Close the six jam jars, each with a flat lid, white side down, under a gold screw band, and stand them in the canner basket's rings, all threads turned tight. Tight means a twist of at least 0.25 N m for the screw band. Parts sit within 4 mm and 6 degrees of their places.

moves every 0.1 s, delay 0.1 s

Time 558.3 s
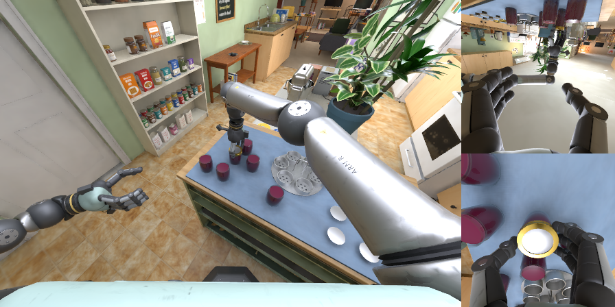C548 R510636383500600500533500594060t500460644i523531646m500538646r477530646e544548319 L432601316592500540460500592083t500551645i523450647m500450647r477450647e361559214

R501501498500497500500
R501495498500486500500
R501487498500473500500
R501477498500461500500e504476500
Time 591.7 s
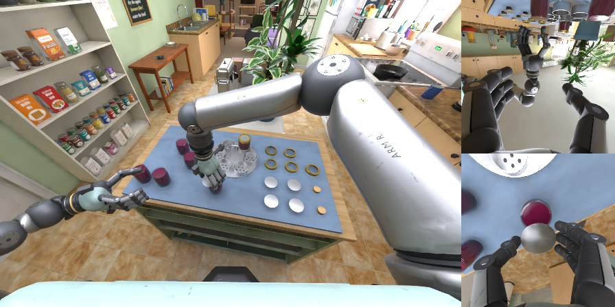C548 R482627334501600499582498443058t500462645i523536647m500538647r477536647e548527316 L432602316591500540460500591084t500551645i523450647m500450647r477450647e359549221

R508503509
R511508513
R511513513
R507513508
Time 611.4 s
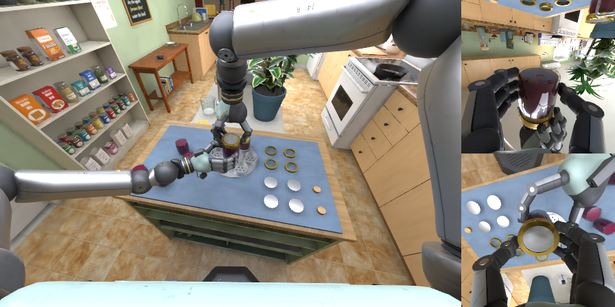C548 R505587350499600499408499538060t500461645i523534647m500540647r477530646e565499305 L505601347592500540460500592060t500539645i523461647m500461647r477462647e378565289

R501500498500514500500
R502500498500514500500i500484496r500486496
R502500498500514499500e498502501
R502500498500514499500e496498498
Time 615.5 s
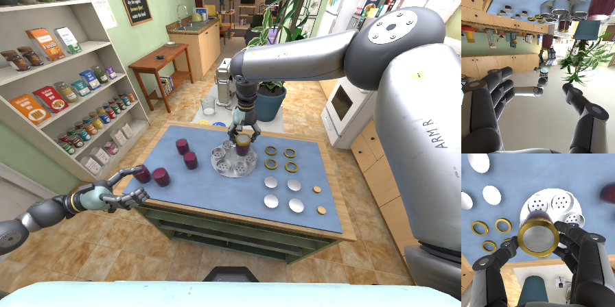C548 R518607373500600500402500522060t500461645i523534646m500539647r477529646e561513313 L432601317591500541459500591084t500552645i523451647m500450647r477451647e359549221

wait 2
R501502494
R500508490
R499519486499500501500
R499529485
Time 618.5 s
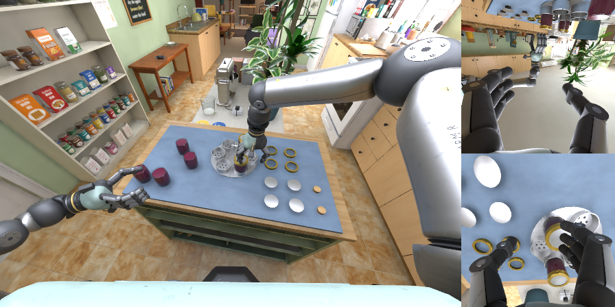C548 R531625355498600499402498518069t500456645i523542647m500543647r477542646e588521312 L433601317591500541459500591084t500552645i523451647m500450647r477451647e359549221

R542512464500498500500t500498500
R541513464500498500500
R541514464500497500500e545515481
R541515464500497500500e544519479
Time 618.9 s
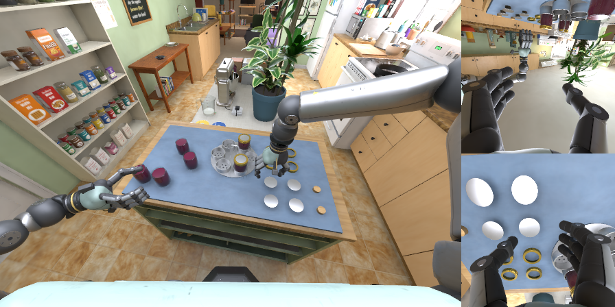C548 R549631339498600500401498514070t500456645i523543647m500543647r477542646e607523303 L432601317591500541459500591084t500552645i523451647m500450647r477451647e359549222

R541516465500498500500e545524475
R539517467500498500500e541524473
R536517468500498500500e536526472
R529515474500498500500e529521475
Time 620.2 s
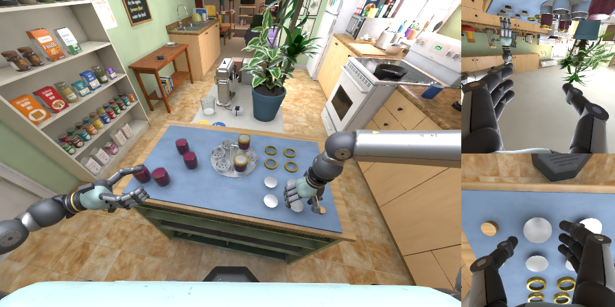C548 R573643318498600500400498509070t500456645i523543647m500543647r477543646e631537286 L432601317591500541459500591084t500552645i523451647m500450647r477451647e358549222

R500500500
hold
R500500500
hold
R500499499
hold
R501501499
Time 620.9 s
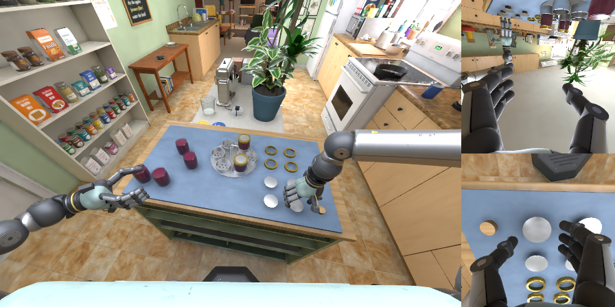C548 R572643319498600500400498509070t500456645i523543647m500543647r477543646e631537286 L432601317591500541459500591084t500552645i523451647m500450647r477451647e358549222

R502505499
R502510498e500513501
R502516498e501517501
R502517499t500503500i500497500m500497500r500497500e500514502
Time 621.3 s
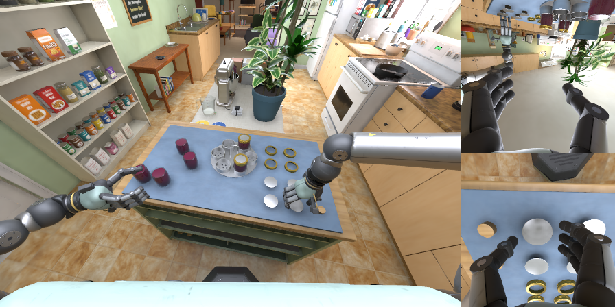C548 R573648318498600500400498509070t500456645i523543646m500543647r477543646e631541286 L432601317591500541459500591084t500552645i523451647m500450647r477451647e358549222

R501513499500500500500t500505500i500495500m500495500r500495500
R500507499i500495500
Rt500505500i500495500m500495500r500495500
R501500499t500501500i500499500m500499500r500500501
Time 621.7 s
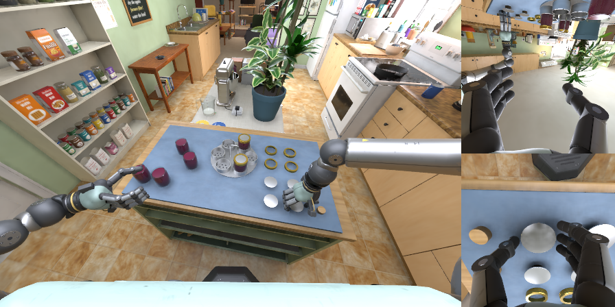C548 R573651319498600500400498509061t500460645i523538647m500538647r477538646e630544287 L432601317591500541459500591084t500552645i523451647m500450647r477451647e358549222

Rt500502500i500499500m500499500r500499500
Rt500502500i500498500m500498500r500498500
R500500499i500499500m500499500r500499500
Rr500499500
R500497499i500499500m500499500
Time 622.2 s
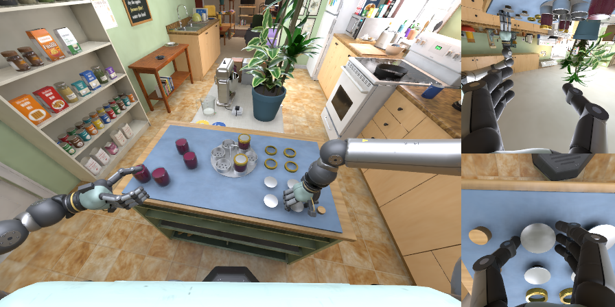C548 R573652319498600500400498509059t500461645i523537647m500538647r477537646e630544287 L432601317591500541459500591084t500552645i523451647m500450647r477451647e358549222

R501491499
R501482499500499500500m500498500
R500468499t500502500r500499500
R500458499500499500500
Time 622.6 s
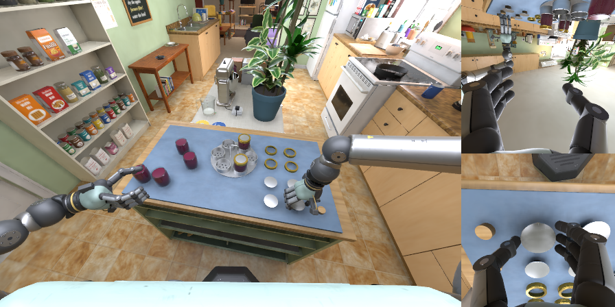C548 R573644318498600500400498508059t500461645i523536647m500537647r477537646e632540285 L432601317591500541459500591084t500552645i523451647m500450647r477451647e358549222

R500455500500499500500
R501460499500499500500e501481493
R501471499500499500500e500483495
R500483500e500492498
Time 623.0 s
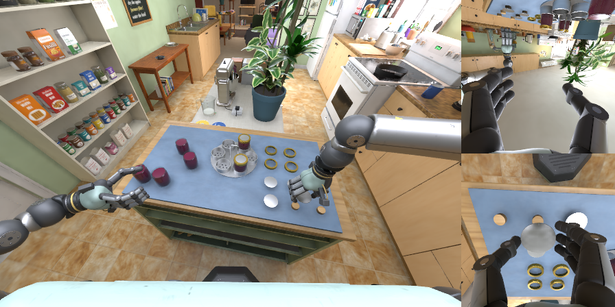C548 R573627319498600501400498506058t500462645i523536647m500538647r477536647e633533281 L432601317591500541459500591084t500552645i523451647m500450647r477451647e358549222

R501493499e499498500
R501498499
hold
hold
B501502502
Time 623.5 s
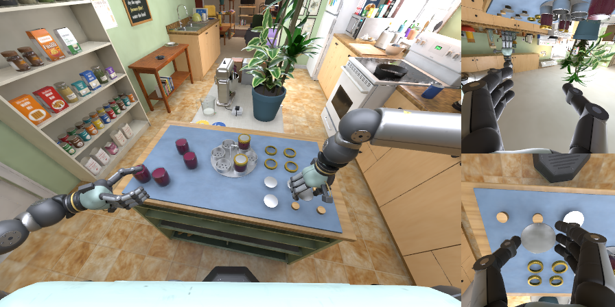C548 R573626319498600500400498506058t500462645i523536647m500538647r477536647e633532281 L432601317591500541459500591084t500552645i523451647m500450647r477451647e358549222

B503510512
B507524526
B511538541
B514549552
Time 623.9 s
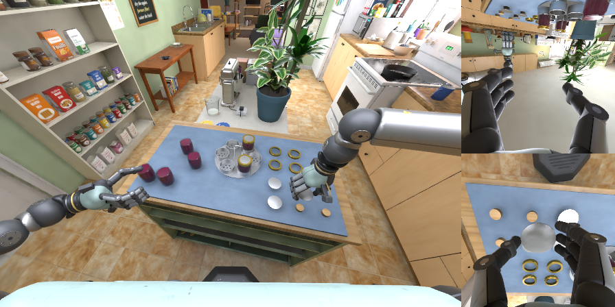C548 R572626319497600500400497506058t500462645i523536647m500538647r477536647e626532285 L431600317591501541459500591084t500552645i523451647m500450647r477451647e353550221

B516556560
L497500499500500500500 B516558562
B516557562
B514551556
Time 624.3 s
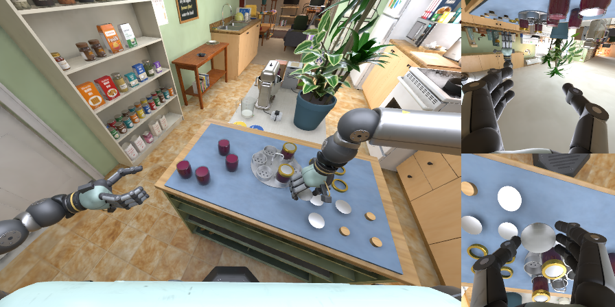C548 R573626318498600500400498506058t500462645i523536647m500538647r477536647e630532284 L432601317591500541459500591084t500552645i523451647m500450647r477451647e356549218

B511542547
B508531535
L504498498 B505518520
hold
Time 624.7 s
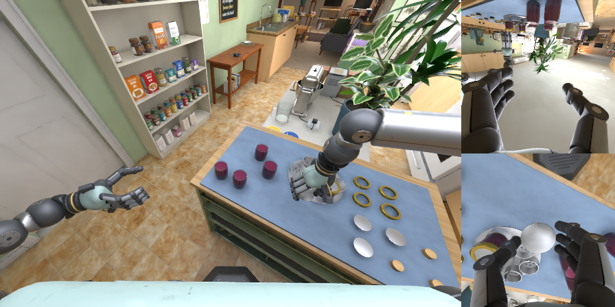C548 R574625318499600500400499506058t500462645i523536647m500538647r477536647e635532281 L433601317591500541459500591084t500552645i523451647m500450647r477451647e360549220

hold
hold
hold
hold
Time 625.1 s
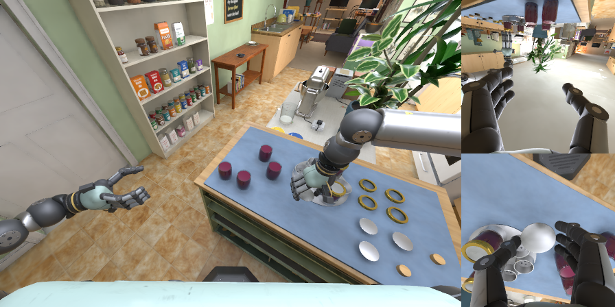C548 R573626319498600500400498506058t500462645i523536647m500538647r477536647e632532281 L432601317591501541459500591084t500552645i523451647m500450647r477451647e357549222

hold
hold
hold
hold
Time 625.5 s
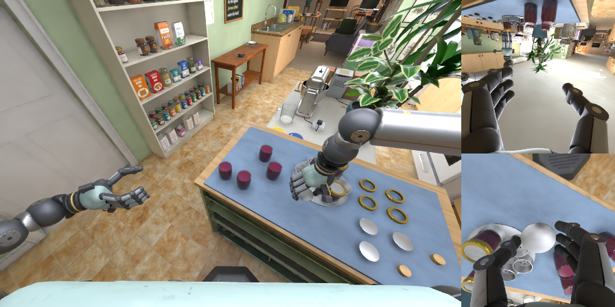C548 R573626319498600500400498506058t500462645i523536647m500538647r477536647e634532281 L432601317591500541459500591084t500552645i523451647m500450647r477451647e359549221

hold
R495497502
R487495507e488489513
R475495515e477483524
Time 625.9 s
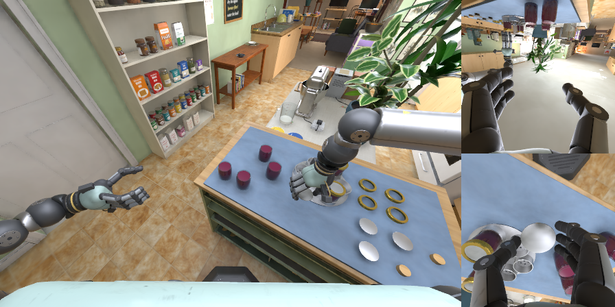C548 R571625320498600500400498506058t500462645i523536647m500538647r477536647e631530284 L432601317591500541459500591084t500552645i523451647m500450647r477451647e358549222

R465496522e467485533
R459499526e461491537
R455500528e457496537
R454501528501501500500e456499534
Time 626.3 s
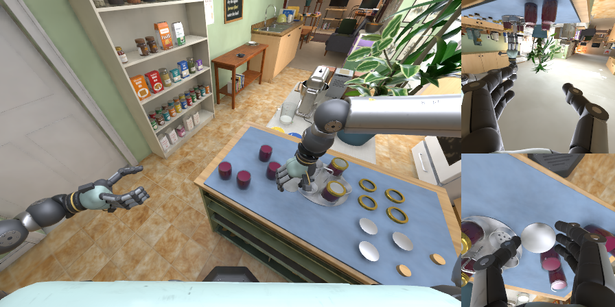C548 R556624330498600500400498506058t500462645i523536647m500538647r477536647e615526299 L432601317591500541459500591084t500552645i523451647m500450647r477451647e358549222

R454501527e455500530
R455502528e454502527
R455502528e453504524
R455502528e451505521
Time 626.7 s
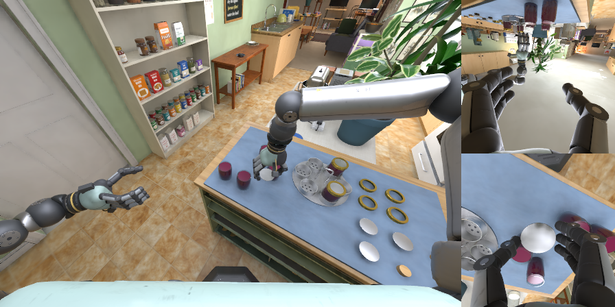C548 R536625342499600500400499507058t500462645i523536647m500538647r477536647e595526311 L432601317591500541459500591084t500552645i523451647m500450647r477451647e359549221

R455502529e449506518
R455502528500501501500e448506514
R455502528
R457502527
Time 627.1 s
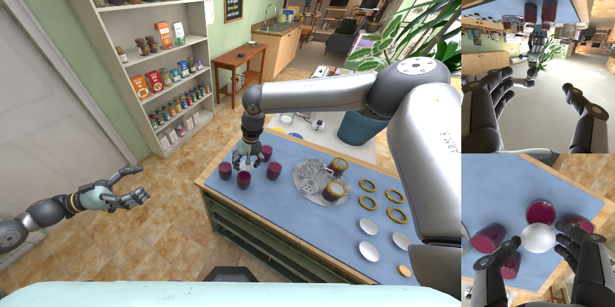C548 R516626355498600499400498508058t500462645i523536647m500538647r477536647e573529317 L432601317591500541459500591084t500552645i523451647m500450647r477451647e359549221

R460501525
R470501519
R479500513
R489500507
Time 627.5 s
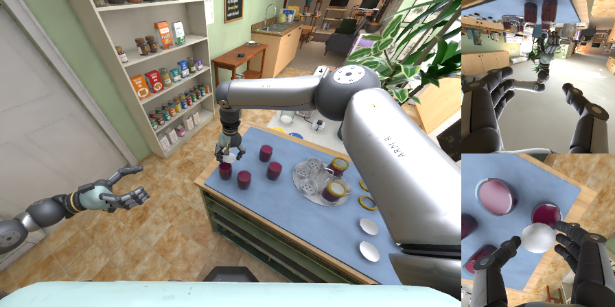C548 R500627366498600499400498508058t500462645i523536647m500538647r477536647e555532318 L433601317591500541459500591084t500552645i523451647m500450647r477451647e359549221

R495500503
R500499500501500500500
R501499499
hold
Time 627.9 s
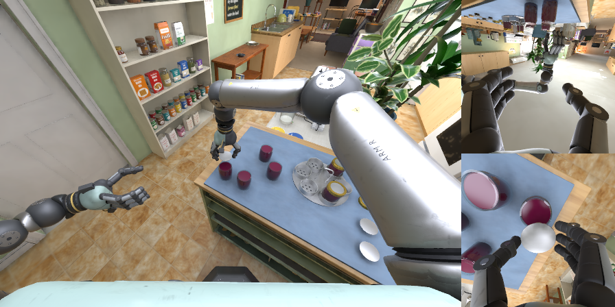C548 R498627367498600500400498508058t500462645i523536647m500538647r477536647e552533318 L433601317591500541459500591084t500552645i523451647m500450647r477451647e359549221

hold
R501500492
R500502485
R500506479
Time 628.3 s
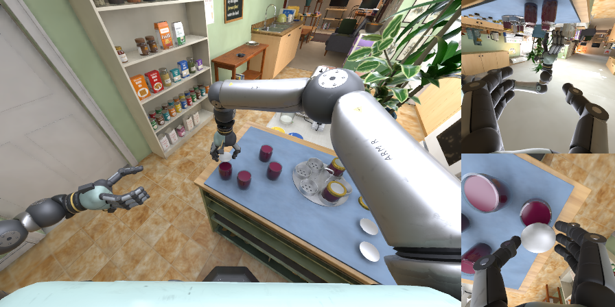C548 R498628364498600500400498508058t500462645i523536647m500538647r477536647e554533318 L433601317591500541459500591084t500552645i523451647m500450647r477451647e359549221

R501510478
R501511485
R501509494
R501506498
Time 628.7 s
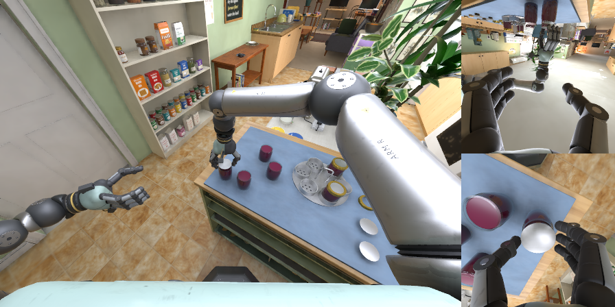C548 R498633359498600500400498508058t500462645i523536647m500538647r477536647e557535319 L433601317591500541459500591084t500552645i523451647m500450647r477451647e359549221

hold
R501500499t500501500m500499500
R501500499t500499500m500501500
Ri500501500r500501500
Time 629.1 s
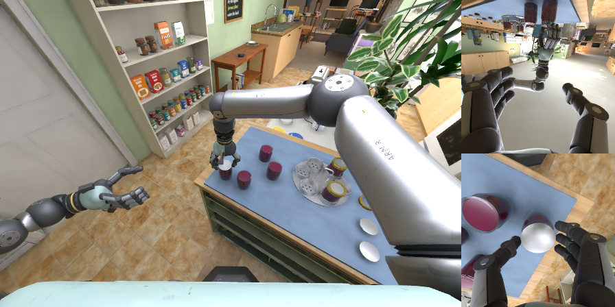C548 R498634358498600500400498508059t500462645i523536647m500538647r477536647e557536319 L433601317591500541459500591084t500552645i523451647m500450647r477451647e359549221

Rt500498500i500502500m500501500r500502500
Rt500498500m500502500
Rt500496500i500504500m500504500r500504500
Rt500493500i500507500m500507500r500507500
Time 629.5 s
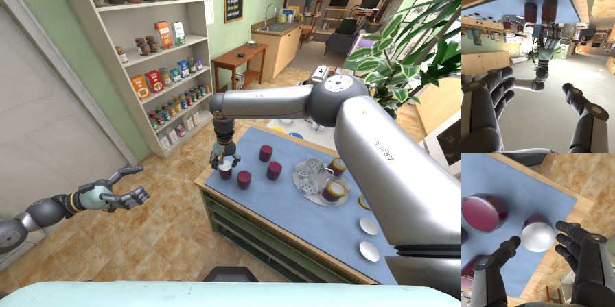C548 R498634359498600500400498508063t500460645i523538647m500540647r477538646e557536319 L433601317591500541459500591084t500552645i523451647m500450647r477451647e359549221

Rt500491500i500510500m500509500r500510500
Rm500506500
hold
hold
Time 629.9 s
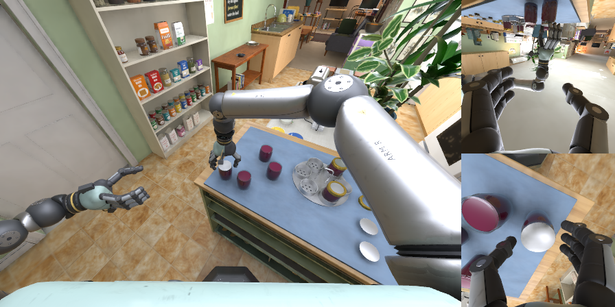C548 R498634359498600500400498508078t500452645i523547647m500547647r477547647e557536319 L433601317591500541459500591084t500552645i523451647m500450647r477451647e359549221

R501495499500499500500
R501488499500497500500e497490498
R508483497500495500500
R519481495500492500500
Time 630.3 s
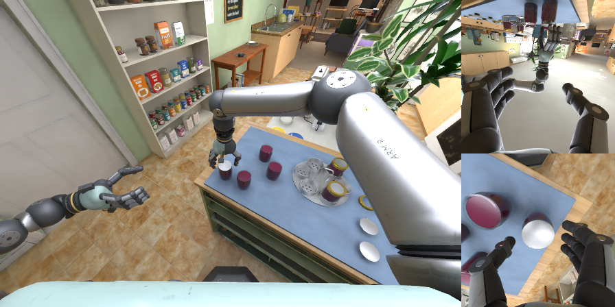C548 R499630358498600500400498504079t500451645i523547647m500547647r477547647e558532319 L433601317591500541459500591084t500552645i523451647m500450647r477451647e359549221

R534483494500489500500
R547487493500487500500
R554492492500485500500
R555494491499485500500e544487490
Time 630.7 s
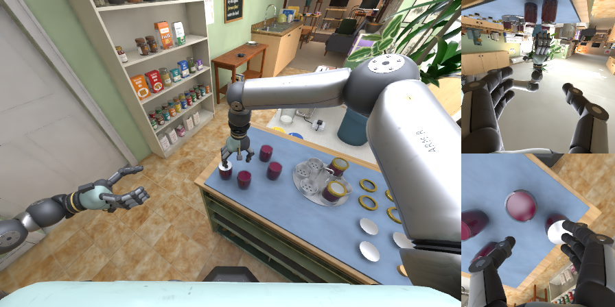C548 R516624356498600501401498485079t500451645i523547647m500547647r477547647e576526316 L433601317591500541459500591084t500552645i523451647m500450647r477451647e359549221

R555495490499485500500e542488488
R555496490500485500500e542490485
R555498491500484500500
R556499491500484499500
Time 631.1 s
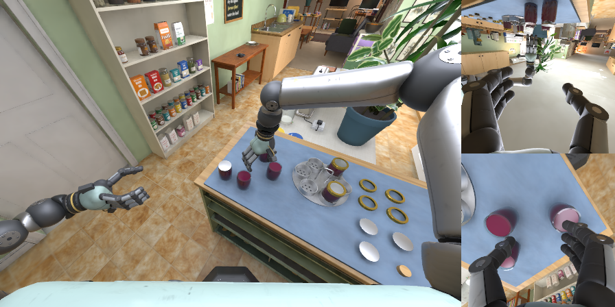C548 R539623352498600500407498462079t500451645i523547647m500547647r477547647e595521309 L432601317591500541459500591084t500552645i523451647m500450647r477451647e359549221

R557499491500485499500
R556499491499485500500
R555499490499485500500
R556499490500484499500e536506476
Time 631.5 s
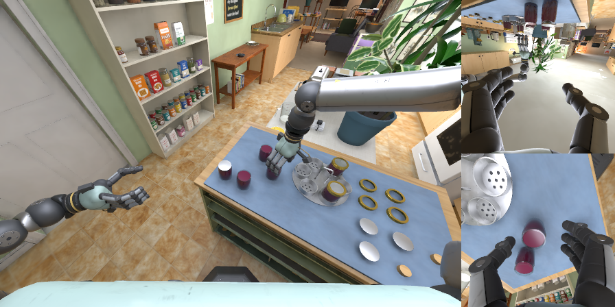C548 R563623348498600499418498442079t500451645i523547647m500547647r477547647e612520299 L432601317591500541459500591084t500552645i523451647m500450647r477451647e358549221

R555499491500485499500e533506476
R555499491500485500500e528502475
R555499491500484500500e526502474
R555500491500484499500e525506474
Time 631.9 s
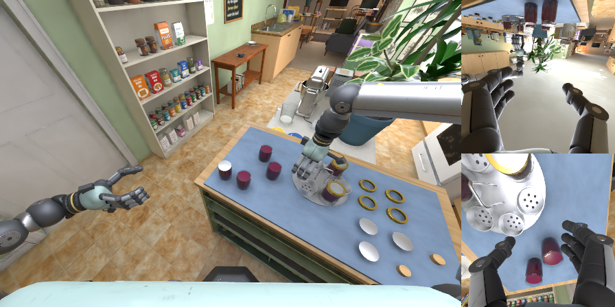C548 R587623344498600499434498425079t500451645i523547647m500547647r477547647e625523287 L432601317591500541459500591084t500552645i523451647m500450647r477451647e358549221

R555500491500485499500e524512475
R556499490500485499500
R555499490500484500500
R554499491500484500500
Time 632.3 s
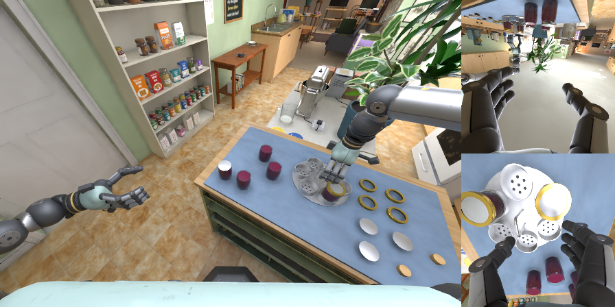C548 R610623341499600500453499412079t500451645i523547647m500547647r477547647e635527276 L432601317591500541459500591084t500552645i523451647m500450647r477451647e358549221

R555499491500484499500
R554499491500485499500
R555500491500485499500
R555500491500484500500
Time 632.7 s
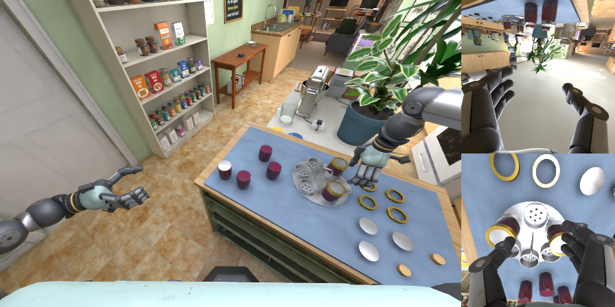C548 R637623337499600500477499403079t500451645i523547647m500547647r477547647e640530267 L432601317591500541459500591084t500552645i523451647m500450647r477451647e358549222

R554501491500484500500
R555503490500484499500e504509495
R554505490500484499500e503512498
R553507491500484499500e501513503
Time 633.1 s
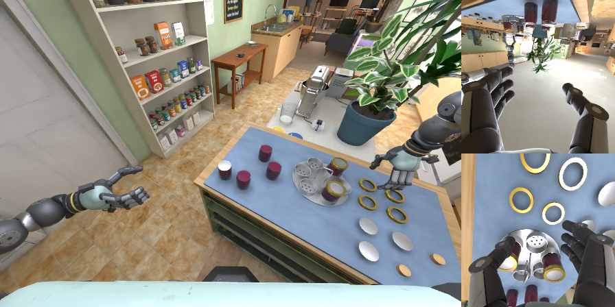C548 R658624333499600500498500400079t500451645i523547647m500547647r477547647e642534265 L432601317591500541459500591084t500552645i523451647m500450647r477451647e358549222

R552511492500485500500
R551516492500484500500
R547522492501484499500e493517519
R540529493501485499500e490528523
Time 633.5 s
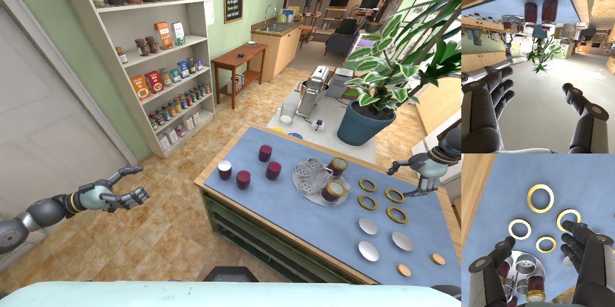C548 R679631330499600500521500402079t500451645i523547647m500547647r477547647e640540271 L432601317591501541459500591084t500552645i523451647m500450647r477451647e358549222

R529531494500487499500e488530524
R516528497500490499500
R506519499501494499500
R502510499501497500500
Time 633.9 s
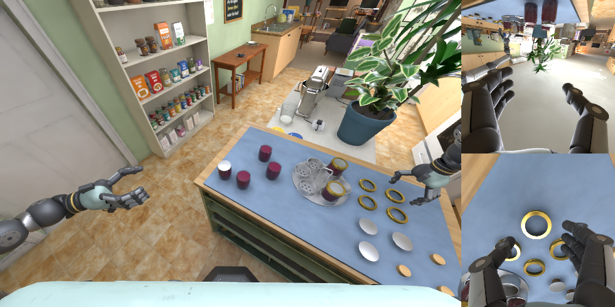C548 R688644328500600500535500406079t500451645i523547647m500547647r477547647e636550278 L432601317591501541459500591084t500552645i523451647m500450647r477451647e358549221

R500504498
hold
R499499499500500499500
hold
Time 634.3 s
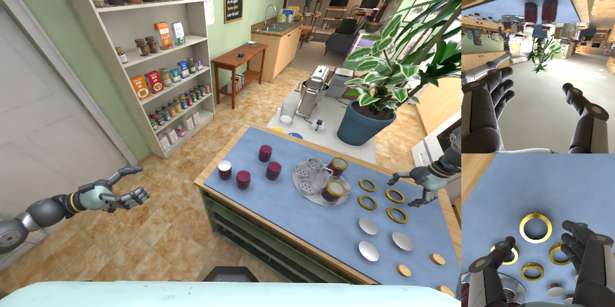C548 R688645329500600500536500407079t500451645i523547647m500547647r477547647e636551279 L432601317591500541459500591084t500552645i523451647m500450647r477451647e358549222

hold
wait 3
R498499499
hold
hold
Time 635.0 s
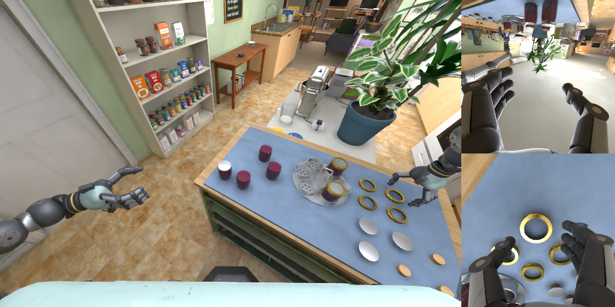C548 R688645329500600500536500407079t500451645i523547647m500547647r477547647e636550278 L432601317591500541459500591084t500552645i523451647m500450647r477451647e358549222

hold
R500503500
R500509502t500502500i500498500m500499500r500498500
R500515502t500506500i500495500m500495500r500495500
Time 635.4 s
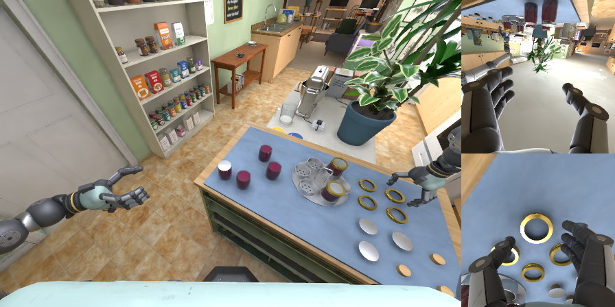C548 R688647329500600500536500407078t500451645i523547647m500547647r477547647e635552280 L432601317591500541459500591084t500552645i523451647m500450647r477451647e358549222

R500518502t500509500i500491500m500492500r500491500
R500515500t500511500i500489500m500489500r500489500
R500509499i500488500m500488500r500488500
R500503499t500505500i500495500m500494500r500495500
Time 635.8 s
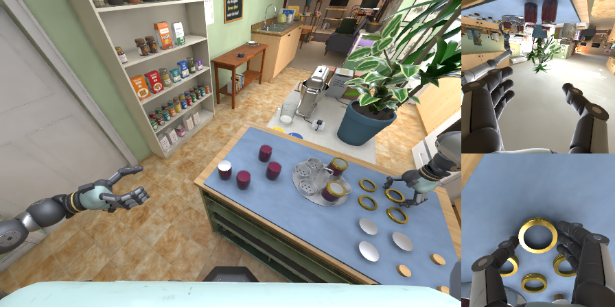C548 R688654330500600500536500407063t500459645i523537647m500540647r477536647e633557282 L432601317591500541459500591084t500552645i523451647m500450647r477451647e358549221

Rt500498500i500495500m500501500r500495500
R499501499t500505499i500498500m500497500r500498500
Rt500516497i500493499m500491499r500493499
Rt500527494i500489498m500485498r500489498
